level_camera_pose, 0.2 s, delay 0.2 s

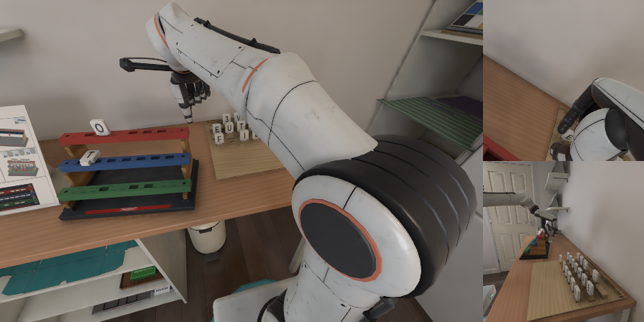R -175 305 579, -3 100 9, -16 -10 98, 6, tips 21 47 177, 22 86 178, 9 62 105, -14 57 94, -30 55 85. Base. Camera 498, 0 66 75, 100 0 0
R456576395497600509484490598006t500500500i500500500m500500500r500500500l500500500 B500500500

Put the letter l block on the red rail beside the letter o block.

R478583405497599510481489598006t500501500i500499500l500500499
